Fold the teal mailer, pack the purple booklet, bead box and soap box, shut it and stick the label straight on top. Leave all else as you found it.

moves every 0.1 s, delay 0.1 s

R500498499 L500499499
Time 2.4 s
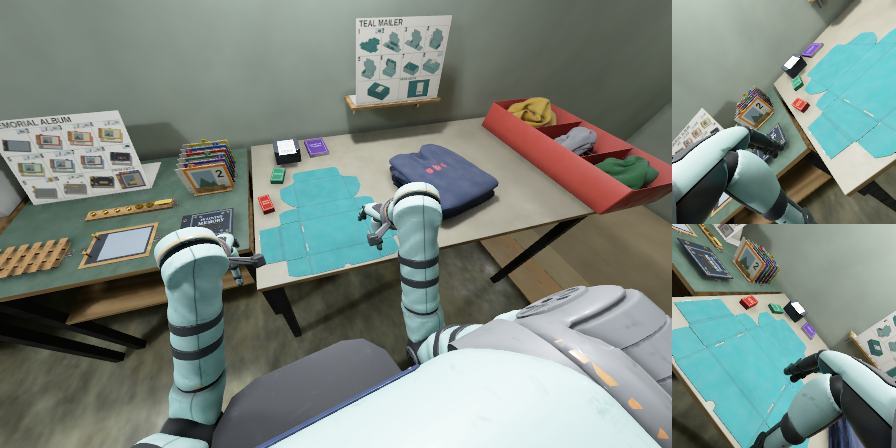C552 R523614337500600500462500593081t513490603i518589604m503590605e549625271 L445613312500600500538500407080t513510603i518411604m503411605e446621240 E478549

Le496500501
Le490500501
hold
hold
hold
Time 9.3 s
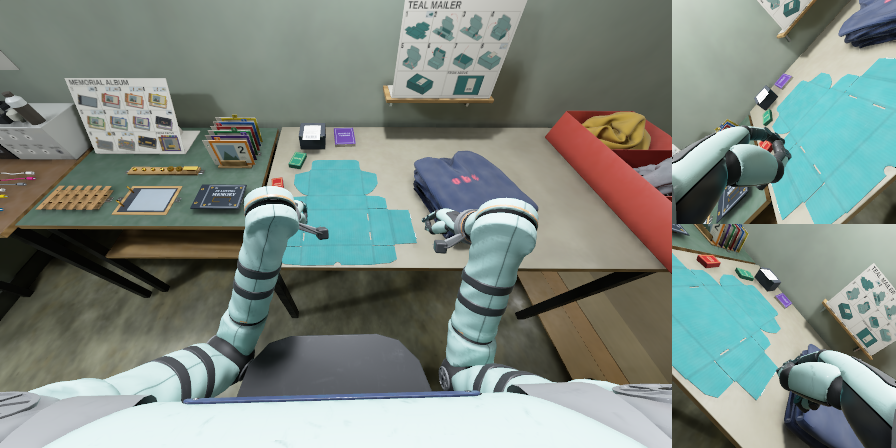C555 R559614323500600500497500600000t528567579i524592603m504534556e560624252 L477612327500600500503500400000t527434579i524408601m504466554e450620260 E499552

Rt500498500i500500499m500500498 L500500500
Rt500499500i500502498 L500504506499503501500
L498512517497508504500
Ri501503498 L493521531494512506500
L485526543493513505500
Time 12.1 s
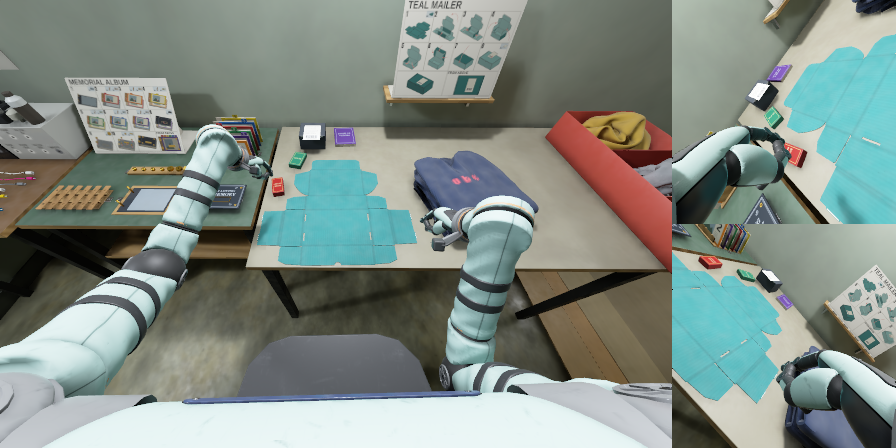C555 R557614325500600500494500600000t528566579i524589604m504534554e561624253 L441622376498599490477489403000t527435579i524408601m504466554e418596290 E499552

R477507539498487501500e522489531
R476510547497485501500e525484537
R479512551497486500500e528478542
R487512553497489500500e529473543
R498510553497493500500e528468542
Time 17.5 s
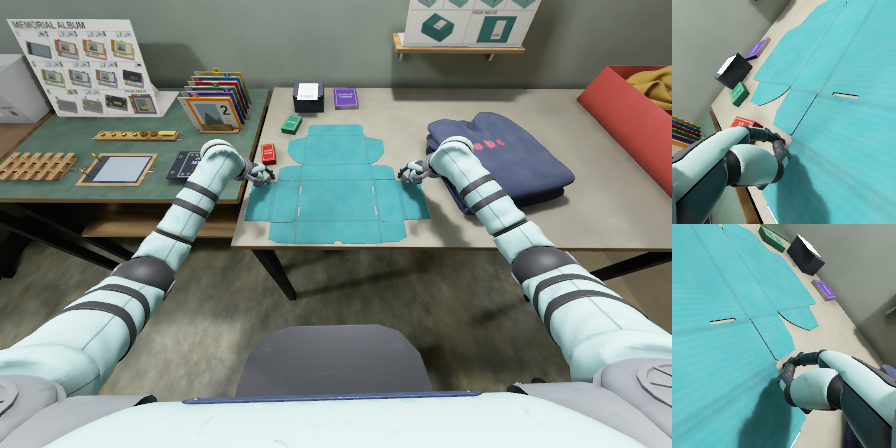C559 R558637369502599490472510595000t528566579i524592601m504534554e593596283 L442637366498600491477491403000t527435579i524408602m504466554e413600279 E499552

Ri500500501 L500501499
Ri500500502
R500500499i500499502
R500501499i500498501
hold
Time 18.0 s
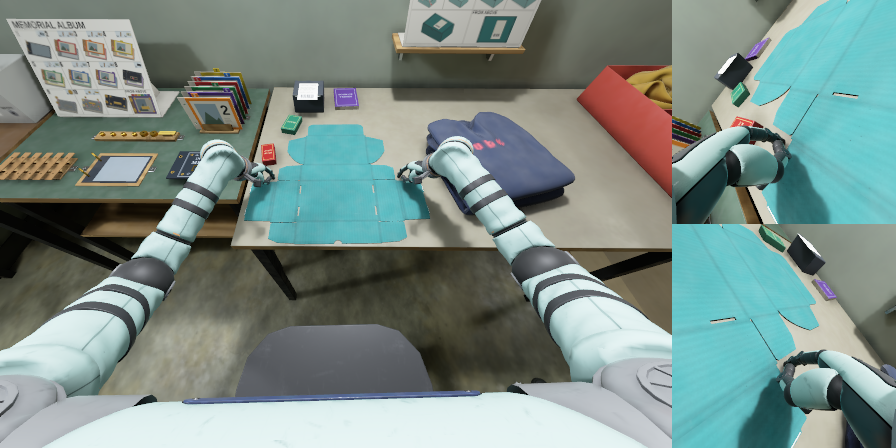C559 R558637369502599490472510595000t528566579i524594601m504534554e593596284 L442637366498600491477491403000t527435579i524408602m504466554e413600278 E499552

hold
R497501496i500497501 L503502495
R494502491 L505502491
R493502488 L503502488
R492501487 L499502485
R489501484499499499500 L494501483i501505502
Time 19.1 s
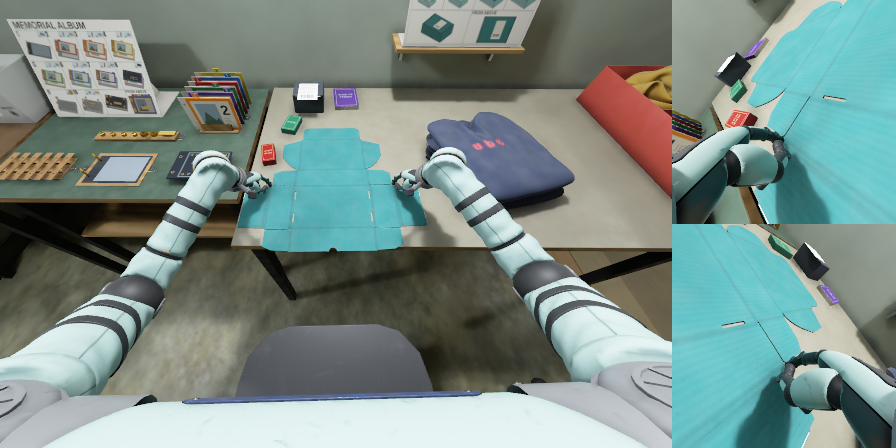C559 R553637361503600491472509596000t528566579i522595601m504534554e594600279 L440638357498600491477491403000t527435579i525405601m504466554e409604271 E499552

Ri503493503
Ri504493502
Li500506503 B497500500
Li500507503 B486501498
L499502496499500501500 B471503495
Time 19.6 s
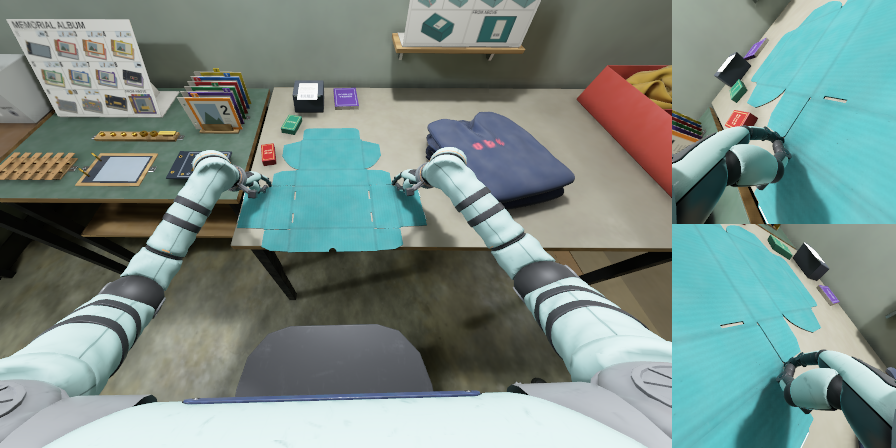C559 R552637360502600491472509596000t528566579i523594602m504534554e594600278 L440637357498600491477491403000t527435579i525406601m504466554e409604271 E499552

B460505493
Ri503490504 Li502512504 B456505493
Ri502489504 Li502511504 B460504494
Li502509503 B473503495
Ri501495501 Li501505502 B489501498
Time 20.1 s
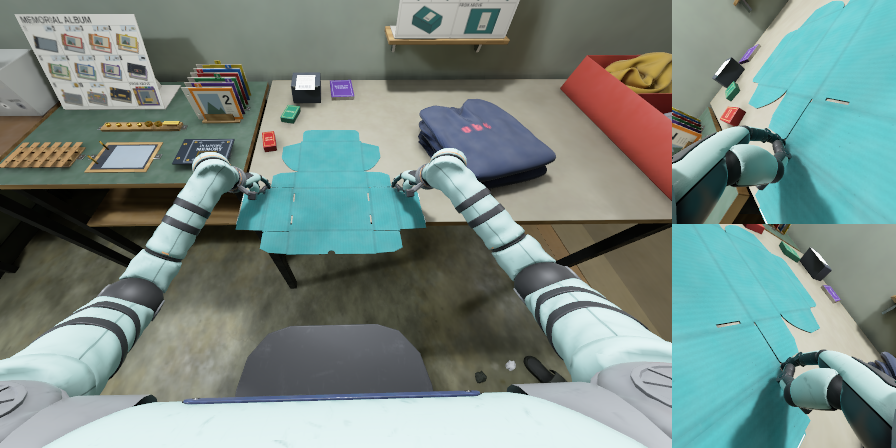C559 R552637361503600491472509596000t528566579i526588603m504534554e595600280 L440637358498600492478492403000t527435579i524410603m504466554e409605273 E499552

Ri501499500 Li501505501
Li500505501
Ri501504499 Li500501500
L499505499i500498500
Ri500507498 Li500497499
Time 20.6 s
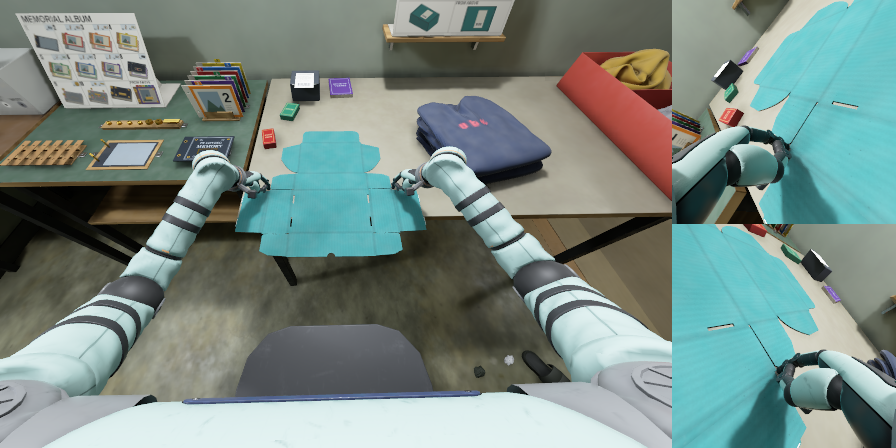C559 R552637361502600491471509595000t528566579i527581605m504534554e594600280 L440637358498600492477492403000t527435579i524418605m504466554e409604272 E499552

Ri500508498 Li500496499
Ri499509498 Li500495499
Li500493499
Ri498507498 Li499492498
R500500501500500500500i497507498 L500500501500500500500i499491498
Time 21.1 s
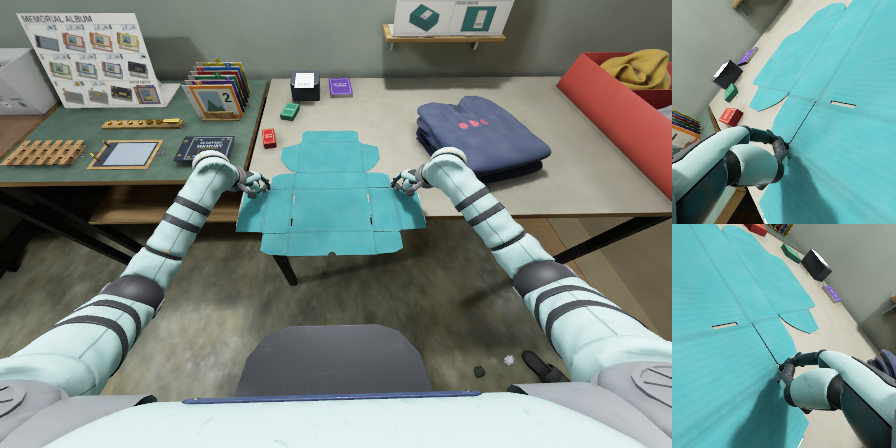C559 R552637361502600491471509595000t528566579i526587604m504534554e594600280 L440637358498600492477492403000t527435579i524417605m504466554e409604272 E499552

Ri496507497 Li500491497
Ri497507497 Li501493497
R500498498 Li501493497
Li501494497
Li501496498
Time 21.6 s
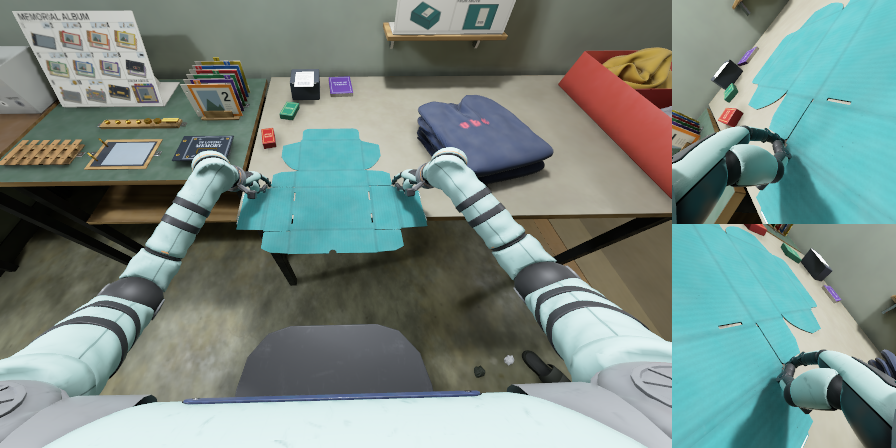C559 R552637360502600491471509595000t528566579i522596600m504534554e595600277 L440637357499600492477492403000t527435579i523406601m504466554e409604270 E499552

Li502497498
Ri501500500 Li502499499
R499495500i501499500 L499497501i502500500
R497483502499499499500i501498501 L497493505501498500500i501503501
R493475503498496499500i502498501 L496492508503496500500
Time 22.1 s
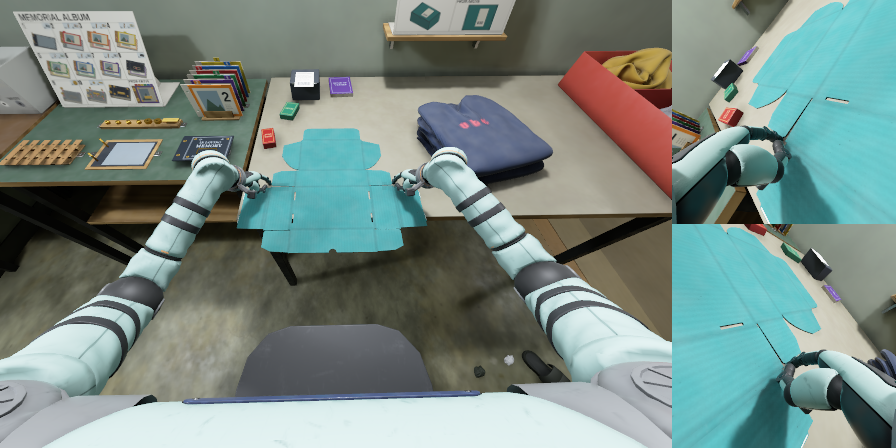C559 R552637360502600491471509595000t528566579i521596600m504534554e595599278 L440637357498600492477492403000t527435579i524403600m504466554e409604271 E499552

R485480501498490498500i503497501 L499499507507494499500i500504502
R478488499498485498500i502497501 L503505505510494498500i499503502
R476493497498484498500 L503504502
R476496496498484498500
R475498497498483498500 L500499499501500500500i500501500
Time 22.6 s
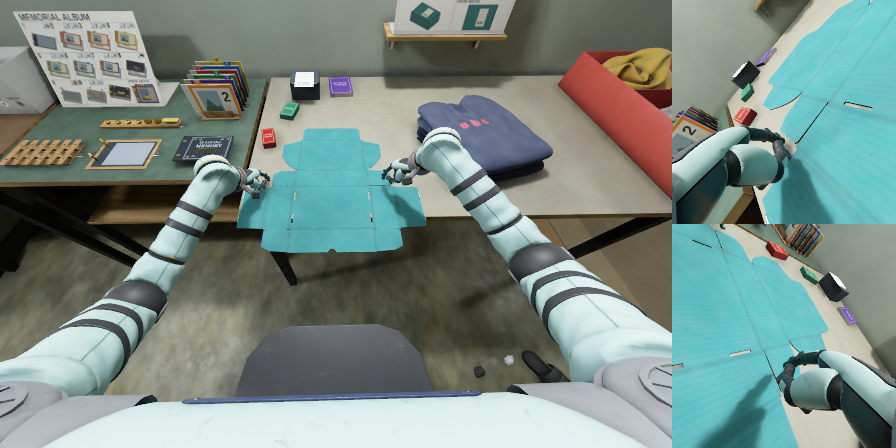C559 R543628361508599489453514587000t528566579i524593602m504534554e591595285 L440637361500600503485503401000t527435579i524407602m504466554e410606269 E499552

R475498498497483498500
R475498497498483498500
R474498497498483499500
R473497498498483499500
R473498498498483498500
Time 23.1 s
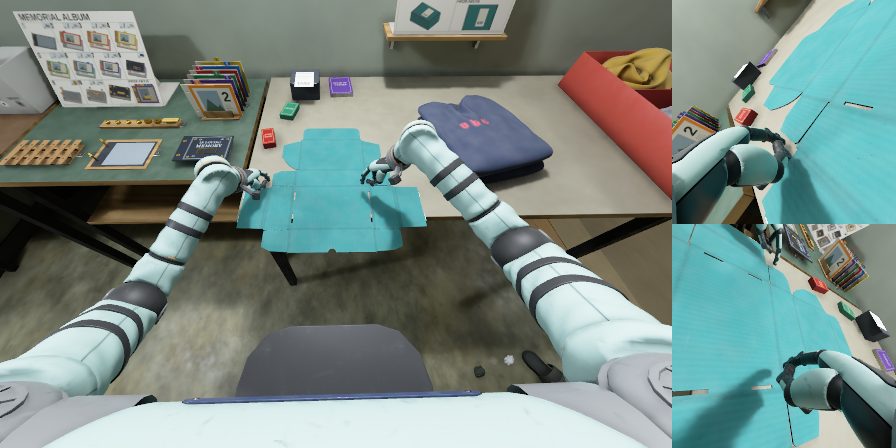C559 R530628359516598488428519567000t528566579i524592602m504534554e583592292 L440637361500600503485503401000t527435579i524408602m504466554e410606269 E499552

R472498498498483498500
R472498498498483498500
R472499498498483498500
R475503498498485499500
R484510499499491500500
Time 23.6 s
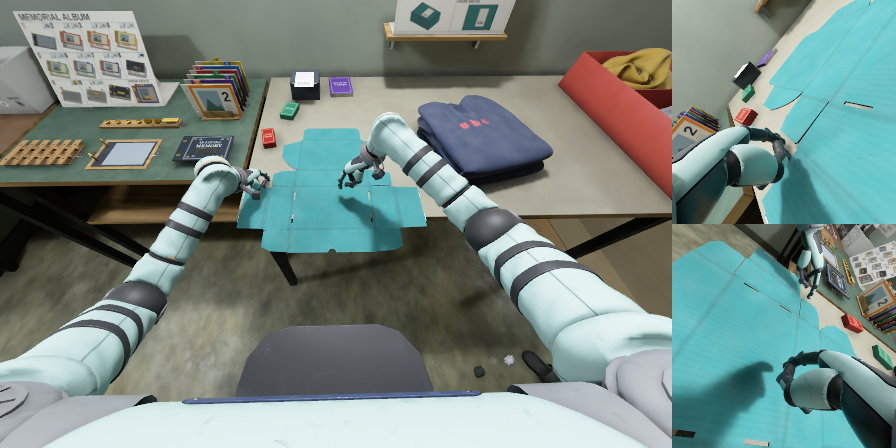C559 R514628359523597490411525539000t528566579i524592602m504534554e570587299 L440637361500600503485503401000t527435579i524408602m504466554e410606269 E499552

R493515499500496500500
R499518499
R501516498
R502510498
hold
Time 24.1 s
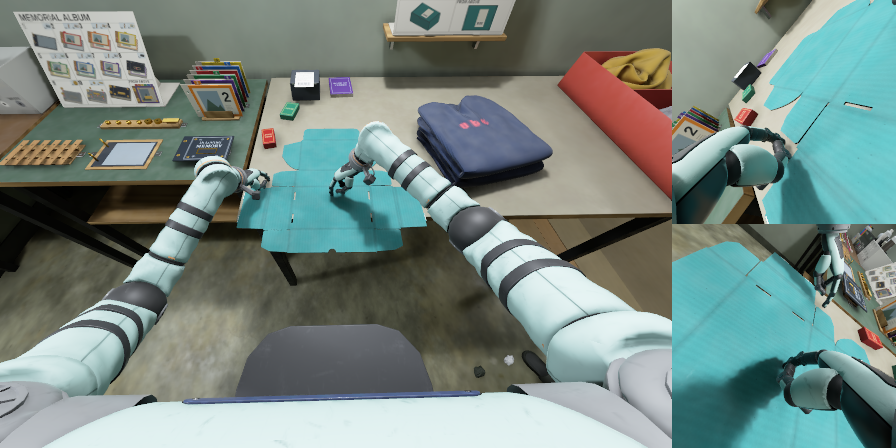C559 R509635359523597492408524530000t528566579i524592602m504534554e564588299 L440637361500600504485504401000t527435579i524408602m504466554e410606269 E499552

Ri501499501
hold
Ri501499501
Ri501501500
L499499501
hold
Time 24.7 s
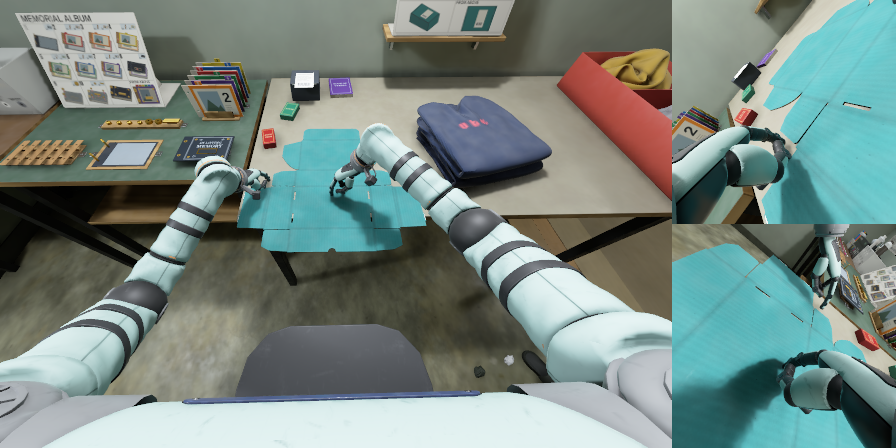C559 R509635360520598493407522530000t528566579i524591602m504534554e564589300 L440637362500600503485503401000t527435579i524408602m504466554e410606270 E499552

hold
Ri501502500 L502504501
L505507501
Ri501502499 L508505500
L509501500
Ri501503498 L508500501
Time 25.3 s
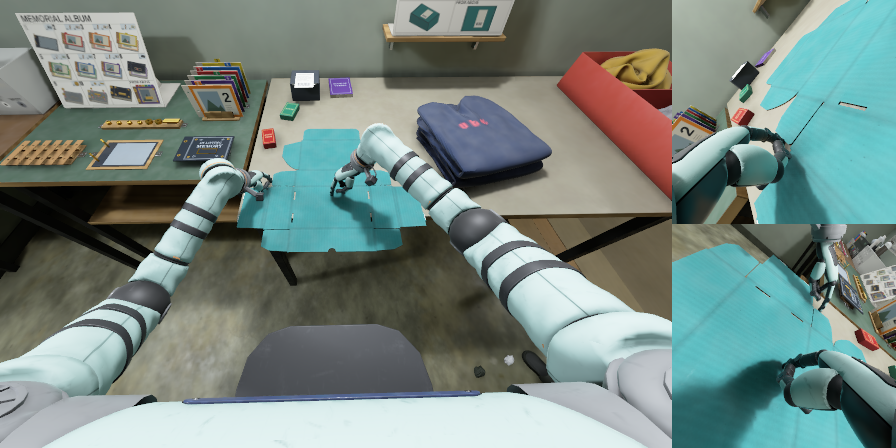C559 R509635360520598493407522530000t528566579i524591603m504534554e564589300 L442639362500600504486504401000t527435579i523408602m504466554e411607270 E499552

Ri501502499 L507500501i503499500
Ri502503499 L506498500
L505496500
L504493501i507497499
Ri502504498 L504491501i508497499
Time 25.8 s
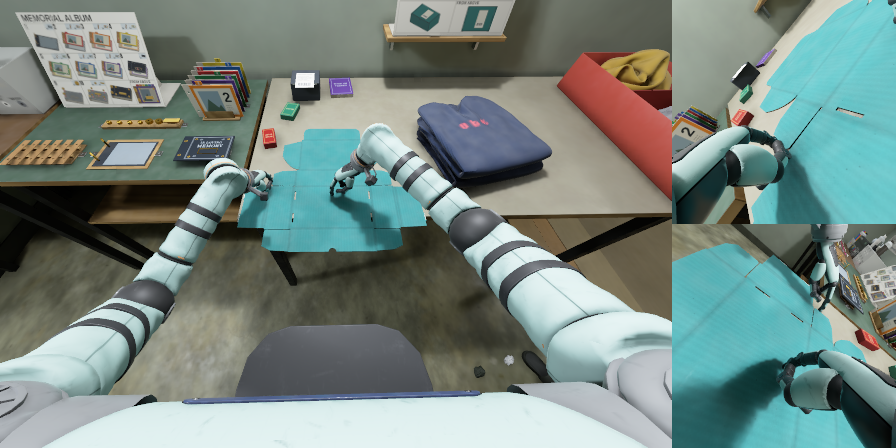C559 R509635360521598493407522530000t528566579i524591602m504534554e564589300 L444638362500600504487504401000t527435579i518409603m504466554e413607271 E499552

L505490500500501498500i509497499
Ri502504498 L505489500499502495500i510497498
Ri502504499 L506489501498502490500
L508489501498502486500i511497498
L510489501498502483500i512496498
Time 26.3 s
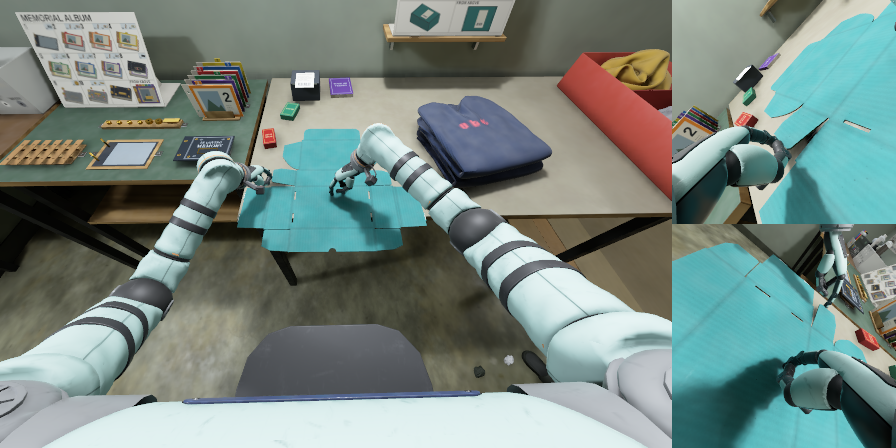C559 R509635360521598493407522531000t528566579i524591602m504534554e565589300 L444634362505600503488503401000t527435579i518409602m504466554e412606271 E499552

Ri502505499 L512489501497502482500i512497498
L512489501497502483500i509499499
L512489501497501484500i507500499
L514489500498501490500i503499499
Ri501502499 L518490501i499500500
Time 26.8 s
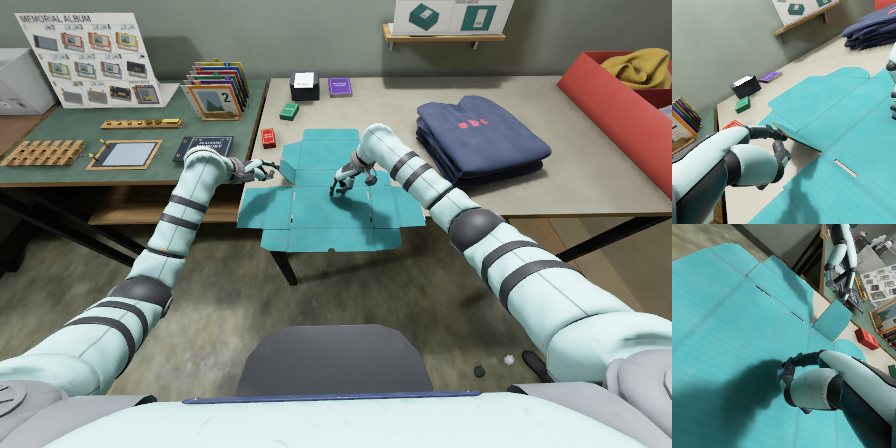C559 R509635360520598493407522530000t528566579i525593602m504534554e564589300 L451628363539592498487503401000t527435579i532406600m504466554e411606272 E499552

L523494503501500504500i498499500
Ri501502499 L527498504502500511500i497499500
Ri501503498 L527503503502500515500
L526506502502500516500i497500501
Ri501504498 L523510501503500517500
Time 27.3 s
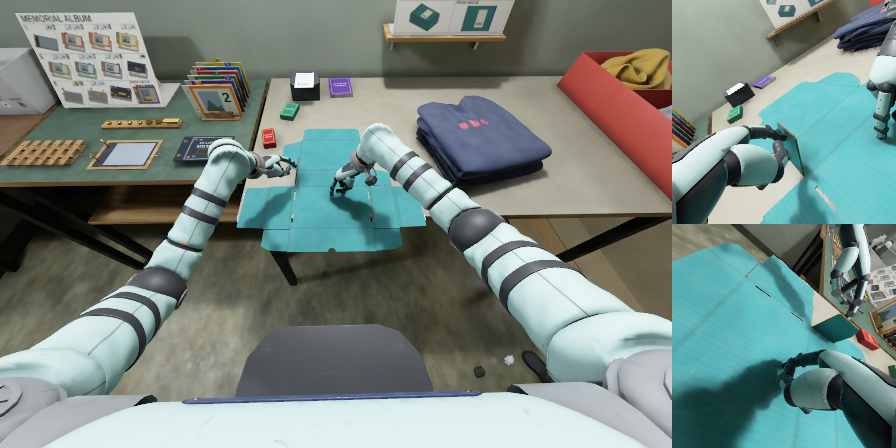C559 R509635360520598493407522530000t528566579i524592602m504534554e564589300 L464626364528596499487503401000t527435579i529406600m504466554e418605277 E499552

Ri501504498 L521514500503500517500i498501501
L519519500502500516500i499502501
L515520500502500514500i498502501
L508513500501501508500i498502501
Ri501504499 Li498502501
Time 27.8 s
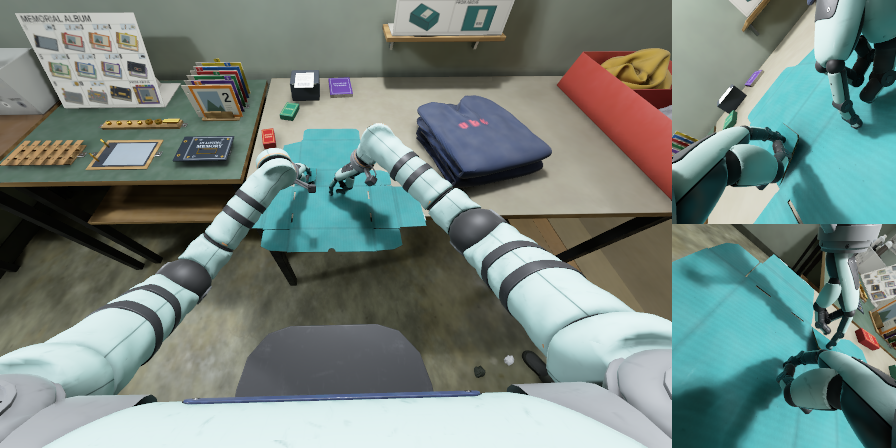C559 R509635360521598493407522530000t528566579i524593601m504534554e564589300 L473634364500600503486503401000t527435579i527406601m504466554e429605280 E499552

L499499500500500500500i498502501
L499499500
Ri501502499 Li499501500
Ri501503499
L499500500500500500500
Ri500502500 Li500501500
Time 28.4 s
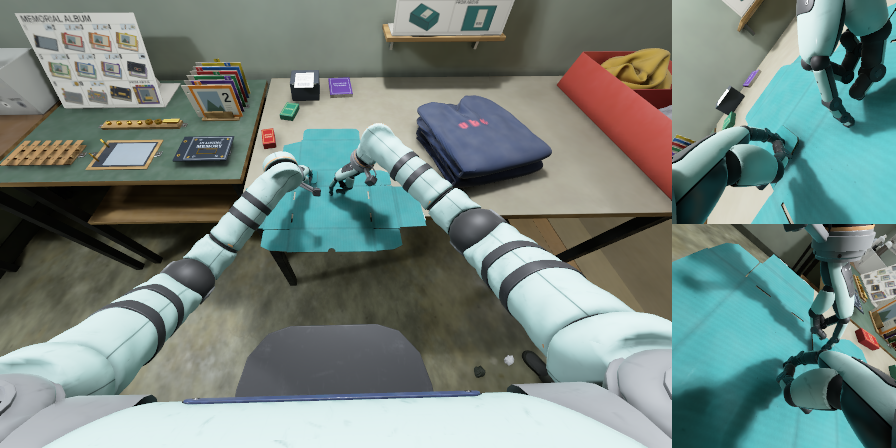C559 R509635360521598493407522530000t528566579i524593601m504534554e564589300 L475636364495600504486503401000t527435579i524408602m504466554e430605281 E499552

R501506499 L499498500500501500500
R506494500 L499489499497507501500
R513481502499501495500 L499481497494514501500
R521471504501506498500i500499500 L500481495494517502500
R528472502502511500500i500498501 L502486493495518502500
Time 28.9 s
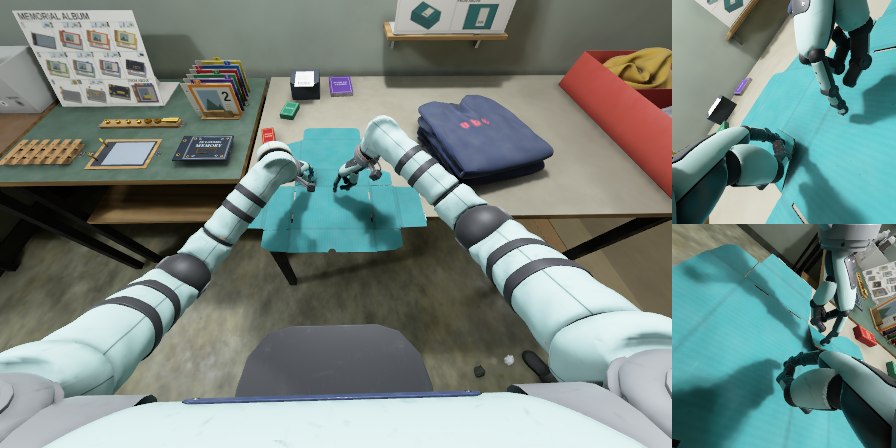C559 R514630360523597492409525532000t528566579i524595601m504534554e567587299 L475631362494600499472498404000t527434579i524408602m504466554e429603281 E499552

R529483499503514502500 L504491493495518502500i501500500
R527495499504516503500 L506496494495518502500
R525501500503517503500i500499500 L506499496495518503500
R524502500503518503500 L505500497495518503500i500499500
R523502500504518503500e515512485 L506499497495518502500
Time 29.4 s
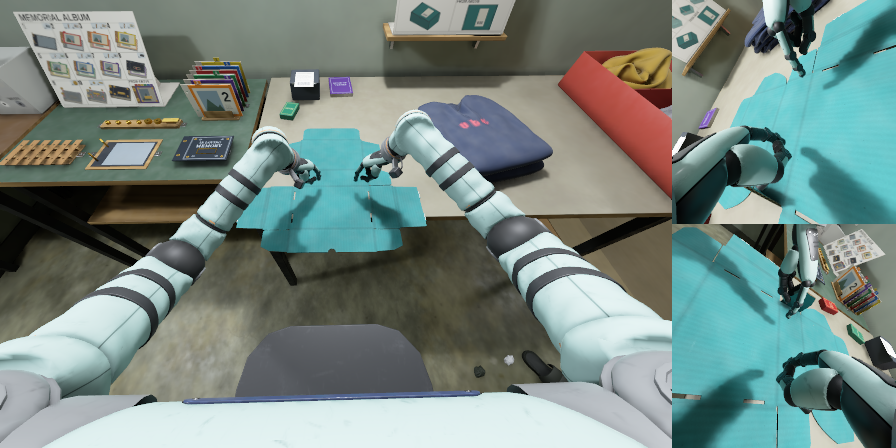C559 R527624361517598492419519556000t528566579i524593602m504534554e581589295 L477628360488599494444488418000t527435579i524408602m504466554e426598286 E499552

R523502500504517503500 L507498496496518502500
R522502500504517503500 L507498496496518502500
R521502500504517503500 L508498497496518502500
R521502501504517503500 L509499497495518502500
R521502502504518503500 L509501498495518502500
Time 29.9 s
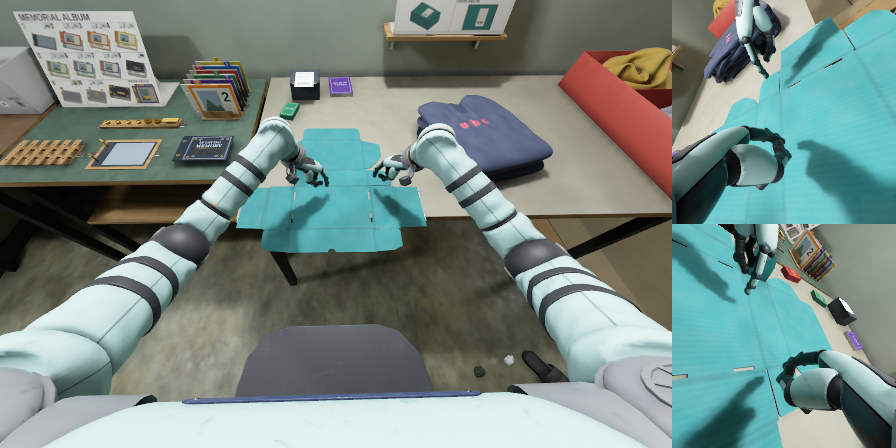C559 R539626362508600495442509581000t528566579i524592602m504534554e590595286 L480628359481598491420479444000t527435579i524407602m504466554e430593291 E499552

R520502502504518503500 L507508498497514502500
R519502502504517503500 L505515498499508501500
R518506502504516503500 L502519498499504501500
R516511502504515503500 L500518498
R510519501503510502500 L499512498
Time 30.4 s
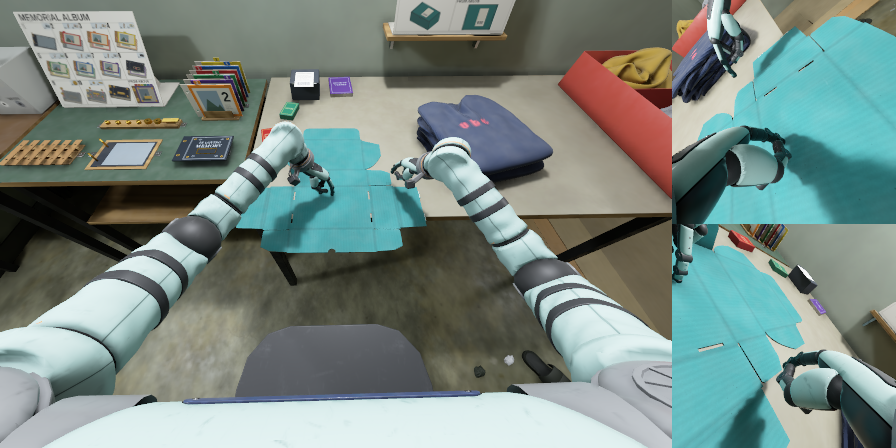C559 R551629364500600502474499597000t528566579i524592602m504534554e594599279 L484634359477597490410475465000t527435579i524408602m504466554e436590294 E499552

R503525501501504500500
R500517502
R500506502 Li502500500
hold
Li501499500
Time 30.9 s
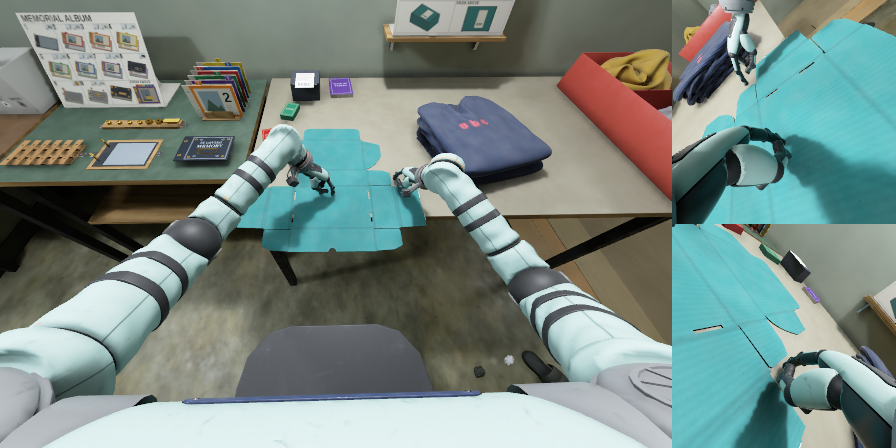C559 R553637365500600503480497598000t528566579i524592602m504534554e593602277 L484635360480598491409478464000t527435579i524408602m504466554e436591295 E499552

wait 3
R501500502 Li501498499
hold
hold
R500499501
hold
R499501500
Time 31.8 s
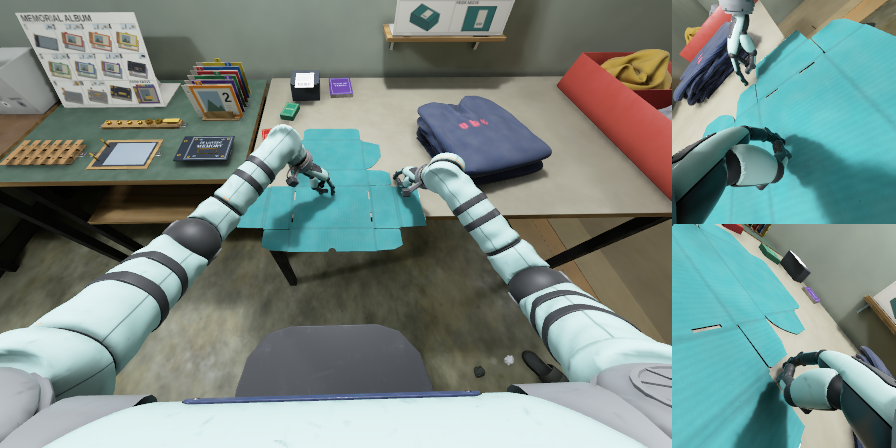C559 R553637366500600503480497598000t528566579i524592602m504534554e593602277 L484635360480598492409479464000t527435579i524408602m504466554e436591295 E499552

R496505499
R493506499500500501500
R491503499
R491501499
R492500500i502500500
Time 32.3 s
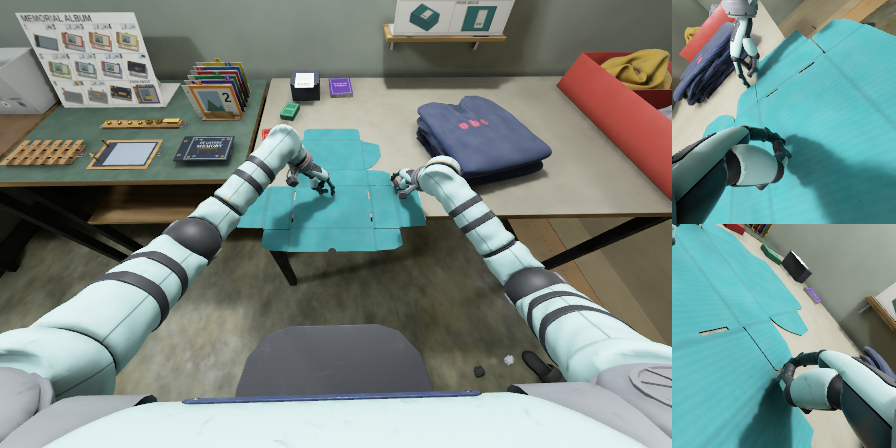C559 R550639365499600504480496598000t528566579i521592602m504534554e591603277 L484635360480598492409479464000t527435579i524408602m504466554e436591295 E499552

R494499500i505500500 Li502498500
R495497500i507501500
R495494500i508501500
R495492500i509501499 Li502496499
R495491500500498501500i510502499
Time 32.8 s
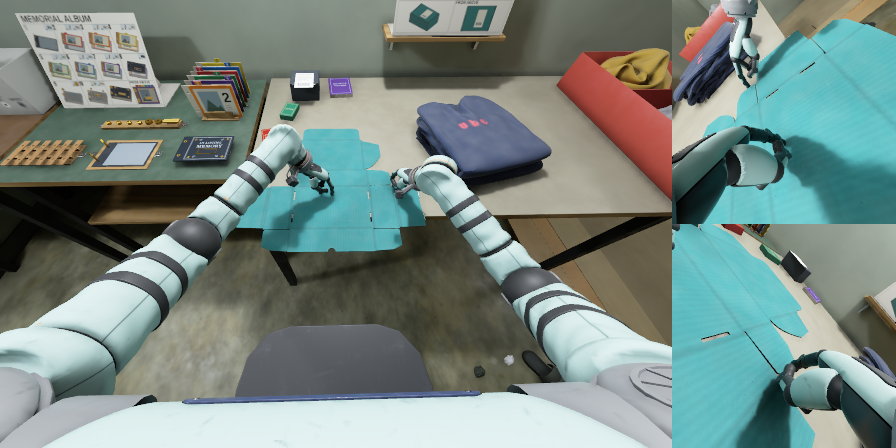C559 R549638365499600503482496598000t528566579i518591603m504534554e590603278 L484635360480598492409479464000t527435579i524410603m504466554e435591295 E499552

R494490500499498503500
R493489500498498507500i511502499 Li502495498
R493489501498498512500i512502499
R491490501497497516500i513502499
R489490500496497518500i513502498 Li502495497
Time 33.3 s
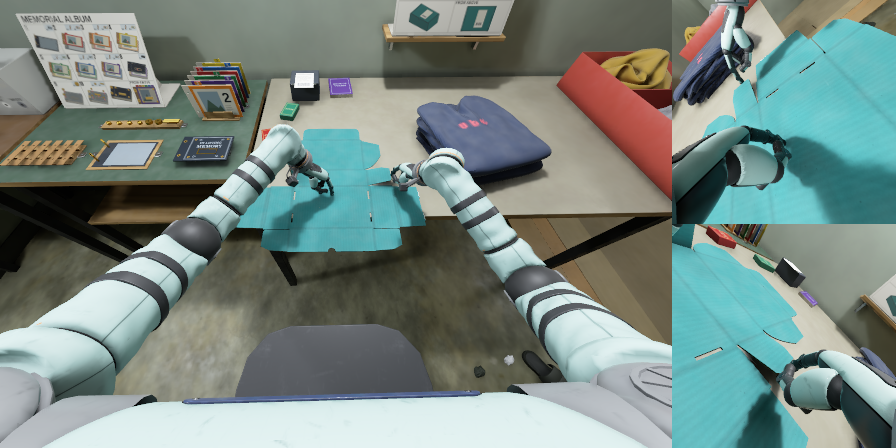C559 R548633365492600502483496598000t528566579i518591602m504534554e591603278 L484635360480598492409478464000t527435579i524409603m504466554e435591295 E499552

R486490500496497518500i514502498 Li503495497
R483491501496497517500i514500498 Li503496498
R479493501496497513500 Li503494498
R477496501497498506500i508499499 Li504495498
R475497501498498499500i504496501
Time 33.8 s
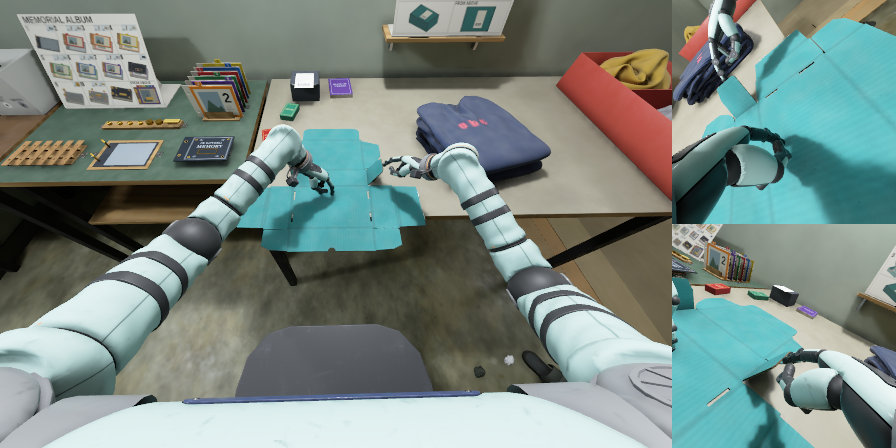C559 R541626366459591498483495598000t528566579i532597598m504534554e592603278 L484635360480598492409478464000t527435579i523408602m504466554e435591295 E499552

R472500503499498491500i500495503 Li503496498
R472503503500499486500i498495503
R474505501502500484500i496496503
R475508500503500483500i496497502
R477512500503500483500i495497502
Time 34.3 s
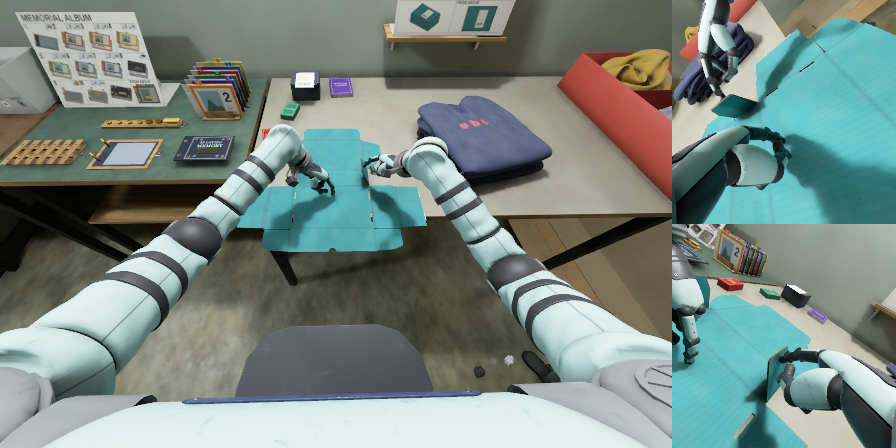C559 R529626366472596498482496598000t528566579i535593600m504534554e584602284 L484635360480598492409479464000t527435579i525407601m504466554e436591294 E499552

R480516500503499483500i496497502 Li501497499
R483520499503499484500i496497502
R488517499502500489500i497498501
R495508500i497499501
Ri497499500
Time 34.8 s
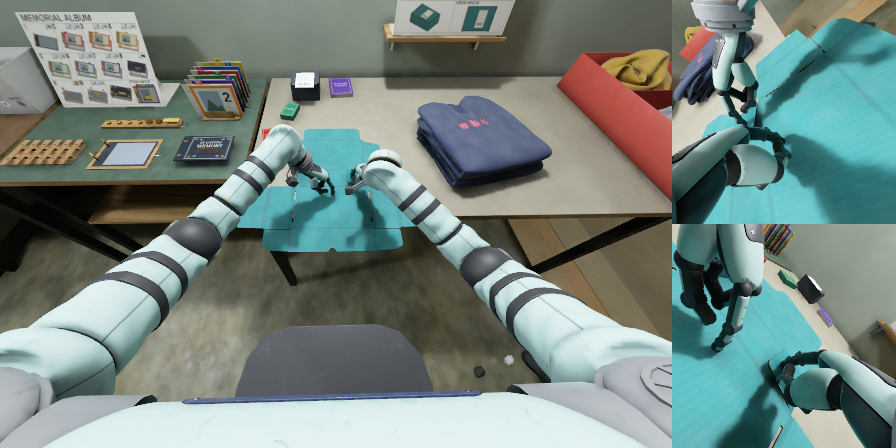C559 R519635365503600504480496598000t528566579i528590603m504534554e572603287 L484635360480598492409479464000t527435579i525407601m504466554e436591294 E499552

Ri497500500
Ri496500500
Ri497501500
Ri497502499 Li501498500
R502500501i499501499
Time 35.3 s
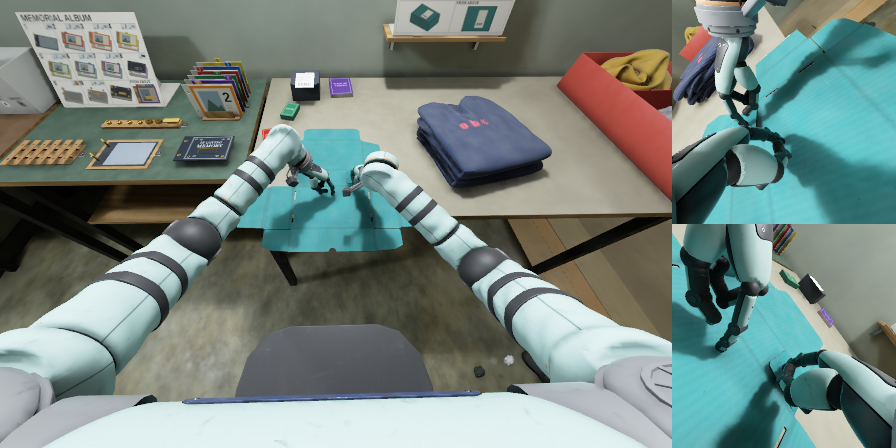C559 R518636365504600505480496598000t528566579i523590603m504534554e572603287 L484635360480598492409479464000t527435579i525407601m504466554e436591294 E499552

Ri500501499
Ri500501500 Li501497499
R501501500i501501500 Li501498499
hold
Ri502501500
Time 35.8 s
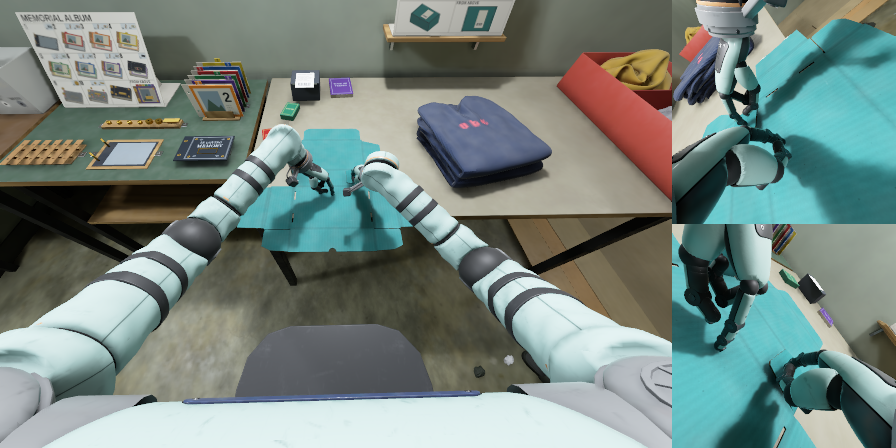C559 R518636366504600505480496598000t528566579i522592602m504534554e572603287 L484635360480598492409479464000t527435579i524408602m504466554e436591295 E499552

R501499501 Li501497499
R501491497500497499500 Li501496498
R502479493500493499500i501501499
R505473488500489498500i501499500
R510473483500486495500 Li501497499
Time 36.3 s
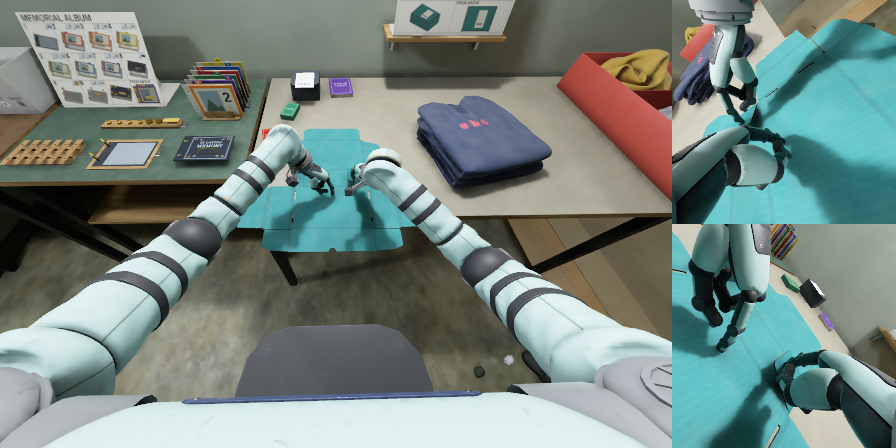C559 R519631364504600505475496597000t528566579i524593602m504534554e574602287 L484635360480598492409479464000t527435579i524407602m504466554e436591294 E499552

R514474481499485493500i500499500
R514476481499485493500
R513479481500485493500 Li501498499
R512481480500485493500 Li501497498
R510486480501484494500
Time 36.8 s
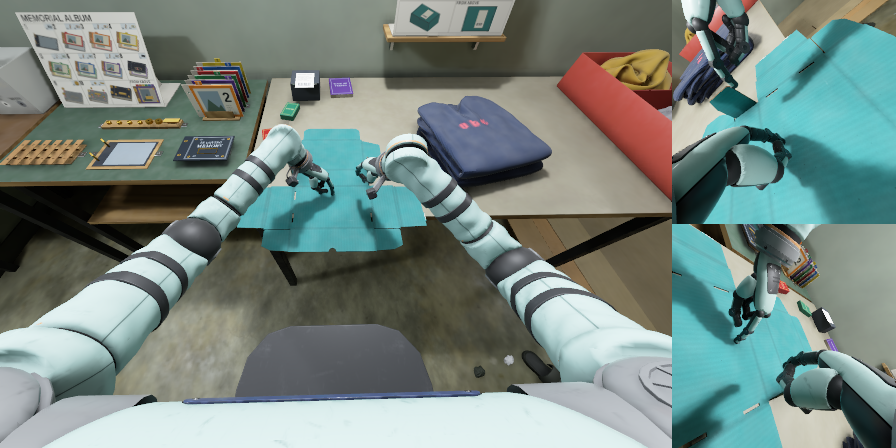C559 R525617354514599509449499586000t528566579i524592602m504534554e584599286 L484635360480598492409479464000t527435579i524408602m504466554e436591295 E499552

R507492480502484494500
R504497479503485495500 Li501497499
R502502479504485495500
R500504479504485495500
R500504479504485495500
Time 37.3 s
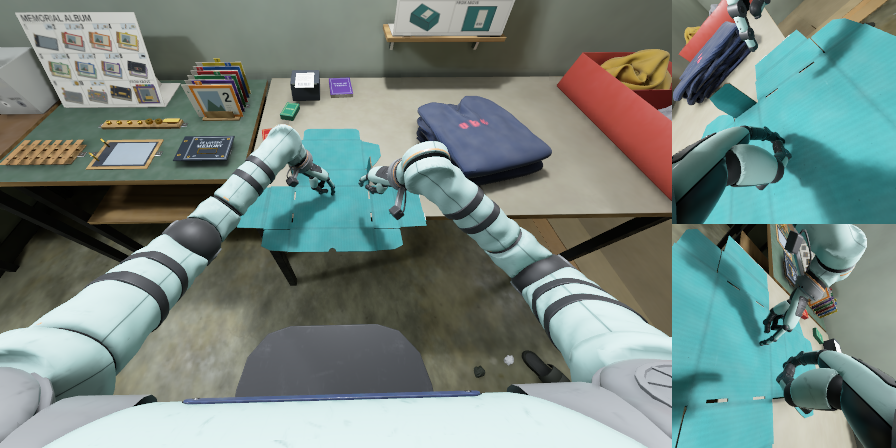C559 R528613343520596519428501570000t528566579i524592602m504534554e594598282 L484635360480598491409478464000t527435579i524408601m504466554e436591295 E499552

R499504480505485496500
R499504480505485496500
R500502486503490497500
Li501497500
hold
